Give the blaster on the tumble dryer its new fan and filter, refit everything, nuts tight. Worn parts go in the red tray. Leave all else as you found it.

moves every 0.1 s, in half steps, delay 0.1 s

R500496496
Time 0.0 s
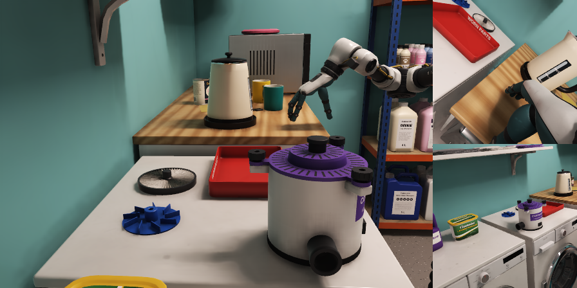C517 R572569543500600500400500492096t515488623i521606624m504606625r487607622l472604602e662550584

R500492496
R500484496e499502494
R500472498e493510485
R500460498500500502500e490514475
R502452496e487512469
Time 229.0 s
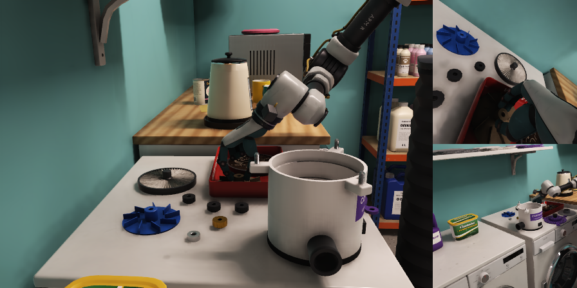C517 R509583457500600500404500528023t515526624i523563625m506565625r490543555l478542550e575530520

Rt500494500i500509500m500507500r500499502l500499501
Rt500497500i501507500r500498506l501498505
Rr500498504l500498504
R500494498r500497504l501499506
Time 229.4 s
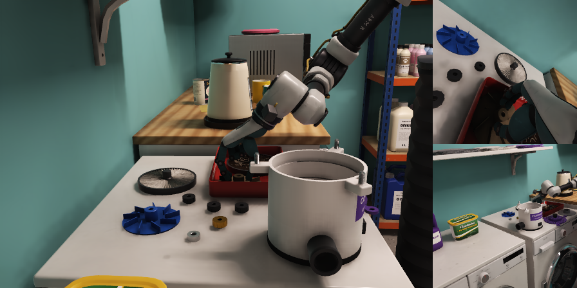C517 R509583457500600500404500528034t515522624i524571625m506571625r490541560l478540554e575530520

R502488498r500499505
R502478498l501499504
R502472498r500501503l500500502
R491460491r500500502l500500501
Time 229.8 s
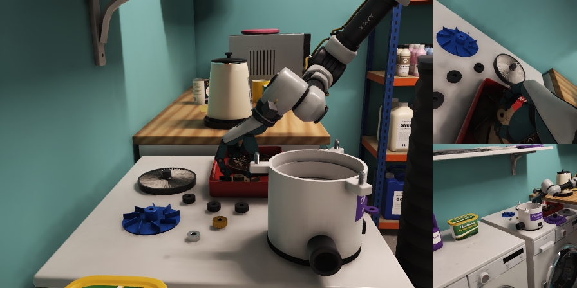C517 R509580457500600500404500528035t515522624i524571625m506572625r490540565l479539559e574528521

R476448478500502500500
R456438457
R438436440500500500500
R425440428502490500500
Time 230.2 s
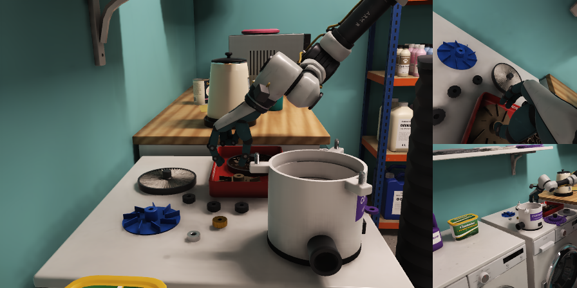C517 R501570451500600500404500529035t515522624i524571625m506572625r490540566l479539559e567527514

R421446426502478500500
R423454430500468500500
R428458435500462502500
R426460434500466502500
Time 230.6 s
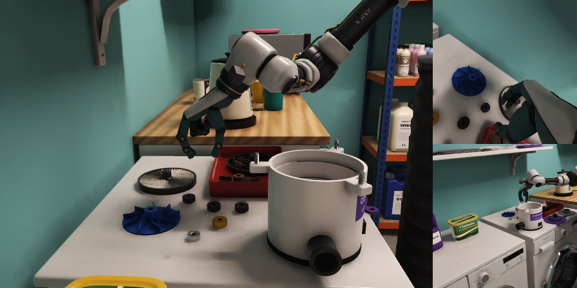C517 R486561437501600500401501511035t515522624i524571625m506572625r490540566l479539559e561526497

R423460430500476502500
R419460428498488502500
R424464432
R437470444500498502500
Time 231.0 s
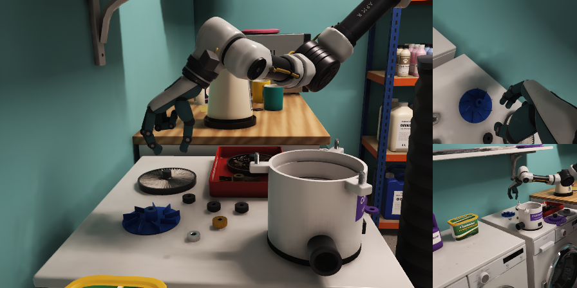C517 R471554424501600500400501500035t515522624i524571625m506572625r490540566l479539559e556521476

R454478457
R474486475
hold
R500494500
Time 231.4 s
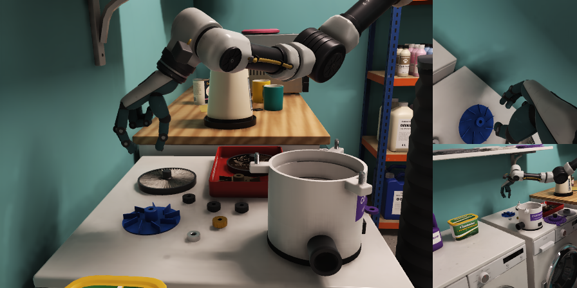C517 R464552418501600500400501499035t515522624i524571625m506572625r490540566l479539559e555515464

hold
hold
hold
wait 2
R504496504
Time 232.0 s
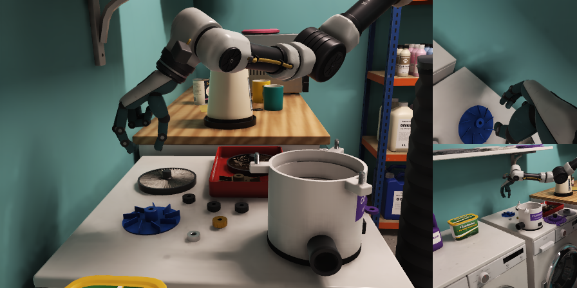C517 R463552418500600500400500500035t515522624i524571625m506572625r490540566l479539559e555515464

hold
hold
hold
hold
R502504500e498506500
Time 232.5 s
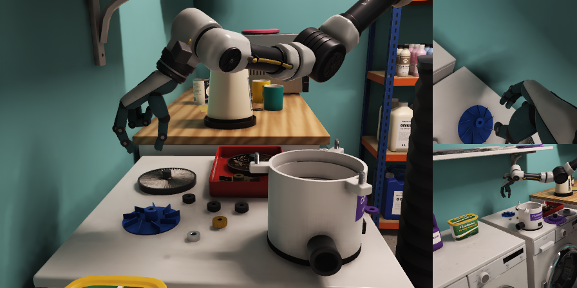C517 R464552419500600500400500500035t515522624i524571625m506572625r490540566l479539559e555516464

R502520500e498520500
R504540502e498538500
R504552502e500548500
R504554502e498550500
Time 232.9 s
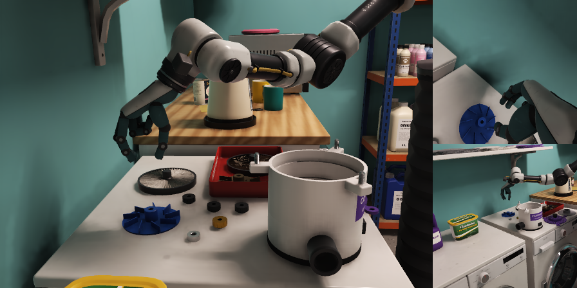C517 R463559419500600500400500500035t515522624i524571625m506572625r490540566l479539559e555522464

R504546500e498548500
R504538500e496546500
R502538500e496546500
R502538502e496548502
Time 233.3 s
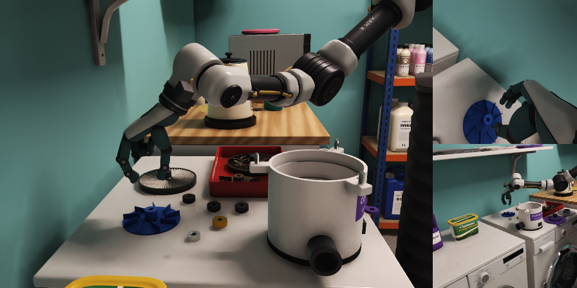C517 R464569419500600500400500500035t515522624i524571625m506572625r490540566l479539559e555531464

R502528502e494546503
Re494530503
hold
hold
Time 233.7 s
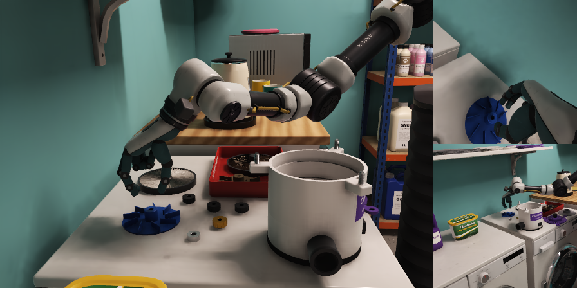C517 R463573419500600500400500500035t515522624i524571625m506572625r490540566l479539559e554538465

hold
hold
R504500500
R504506500
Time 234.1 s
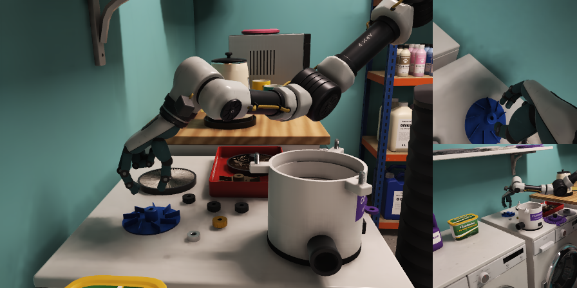C517 R463573419500600500400500500035t515522624i524571625m506572625r490540566l479539559e554538465

R506522501
R506538501
R506546501
R504542500
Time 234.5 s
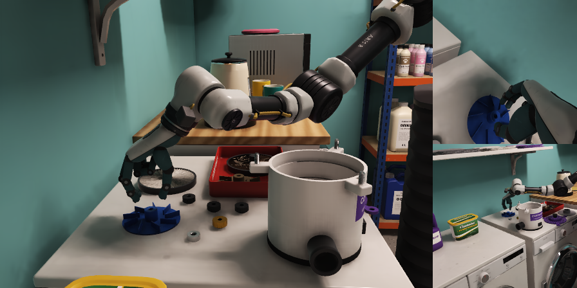C517 R464579419500600500400500500035t515522624i524571625m506572625r490540566l479539559e555539464

R504532500
R504522500t500504500i500496500m500495500
hold
R504502502i500496500m500495500
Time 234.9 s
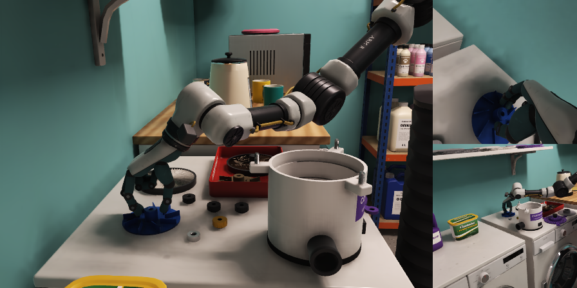C517 R464585419500600500400500500028t515525624i524568625m506568625r490540566l479539559e556540464

Rt500503500i500495500m500495500
Rt500503500m500495500
Rt500503500i500495500m500495500
Rt500499500i500495500m500499500
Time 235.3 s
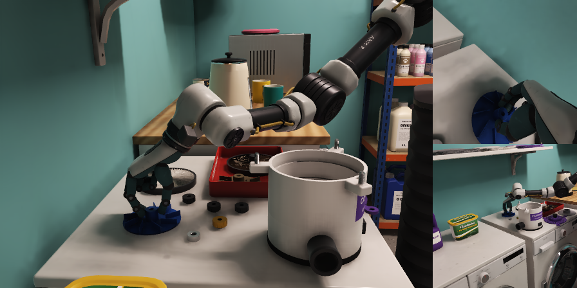C517 R464585419500600500400500500021t515527624i524564625m506563626r490540566l479539559e556540464

Ri500499500m500499500
Rt501506499i500499499m500497499r500500499
Rt501513498i499497499m500495498r500500497l500500497
Rt501512498i499497499l501500497
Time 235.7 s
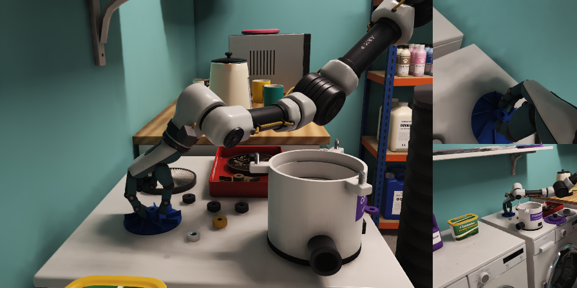C517 R464585419500600500400500500020t515528624i524563625m506562626r490540565l479539559e556540464

R502494500i499495499m500494498r500500497
R504482500t501510497i499494498m500493497r500500497l501501498
R504464500t501511497r500500497l500500498
R508434499r500500497l500500498
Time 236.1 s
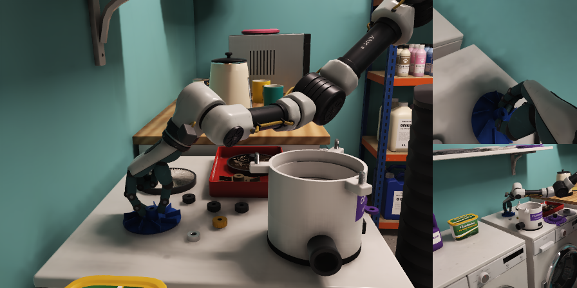C517 R464582418500600500400500500019t515528624i524562625m506562625r490540561l479540555e556540464

R516410498t501512497r500500497l500500498
R531390493500498500500l500501498
R547390489500494500500t501514496i499494498m500493497r500501498l500501498
R560398482500484500500m500492497l500501498
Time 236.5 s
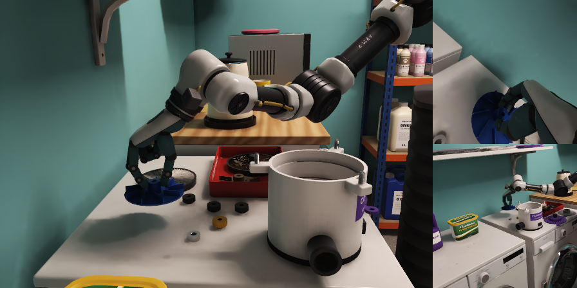C517 R469564417500600500400500498019t515528624i524562625m506562625r491540558l479541553e554539467

R564412480500472500500r499501499
R562430482500462498500t501514496i499493498r499501499l500501499
R556446483500458498500
R552460485500456498500
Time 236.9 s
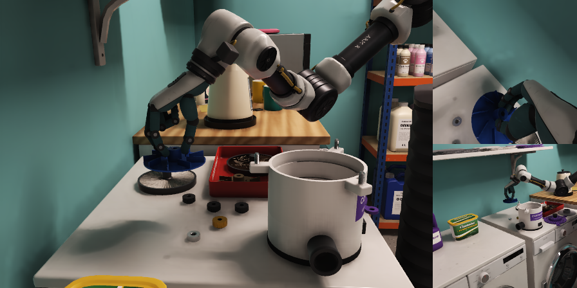C517 R480550413500600500403500477019t515528624i524562625m507562625r490541557l478542551e553539472

R550464485500456500500r500502499
R552466485500456500500
R552466485500456500500
R552470485500456498500
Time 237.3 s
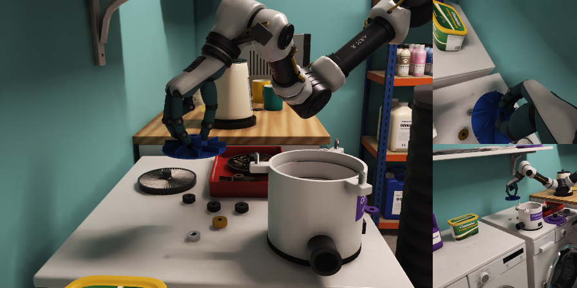C517 R489545410499600500413500450019t515528624i524562625m507562625r490543556l478542551e551538478

R554472485498456498500
R554474485498458500500
R554476483500458500500
R556476483500456500500
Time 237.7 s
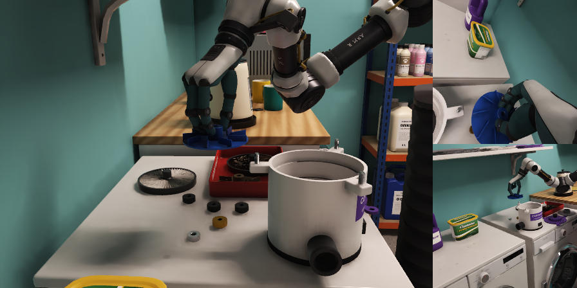C517 R499540407499600500431500427019t515528624i524562625m507562625r490543556l478542551e549536483

R560478482500456498500
R566478480500458500500
R575480477500460500500
R593482473498466500500
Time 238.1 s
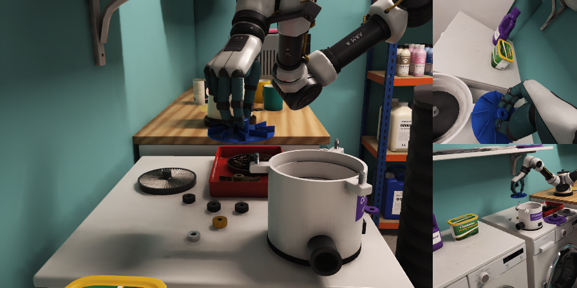C517 R511537403499600500454500411019t515528624i524562625m507562625r490543556l478542551e549535484

R608484468500476498500
R614492467500488498500
R606500468
R583514478
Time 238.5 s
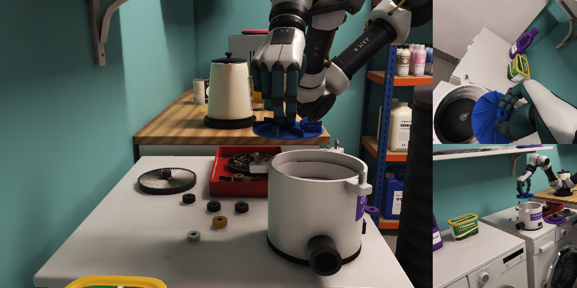C517 R531536397500600500464500407019t515528624i524562625m507562625r490543556l478542551e558545471

R556524487500500500500
R526530497
R510530499
R504518500
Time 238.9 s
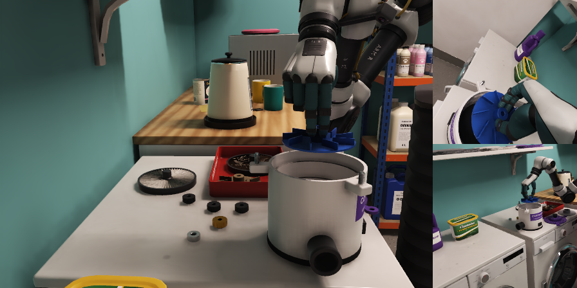C517 R538541396500600500464500407019t515528624i524562625m507562625r490543556l478542551e567551468

R504508500
hold
hold
hold
R500514498
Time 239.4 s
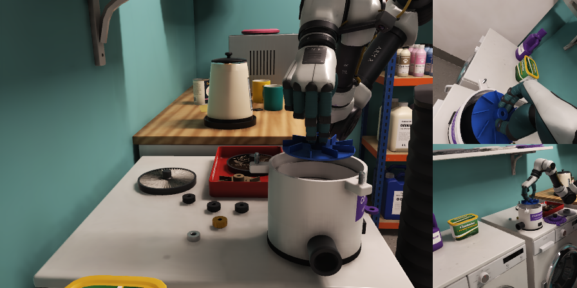C517 R538543396500600500464500407019t515528624i524562625m507562625r490543556l478542551e567552468

R498534498
R500546498
R502542500
R504536500
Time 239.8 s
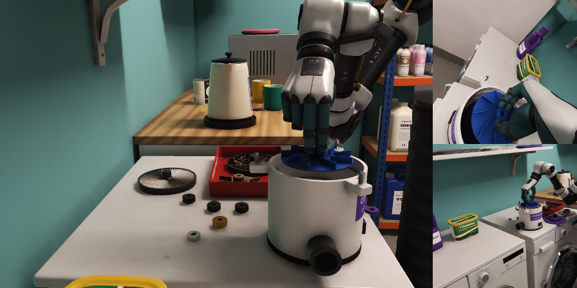C517 R537549395500600500464500407019t515528624i524562625m507562625r490543556l478542551e570555471

R504528500
R504514500
hold
hold
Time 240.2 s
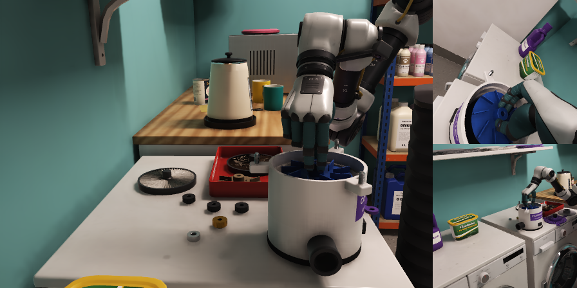C517 R538554395500600500464500407019t515528624i524562625m507562625r490543556l478542551e572556473

R502496500
hold
R502500500i499494499
R502504500
R502508500
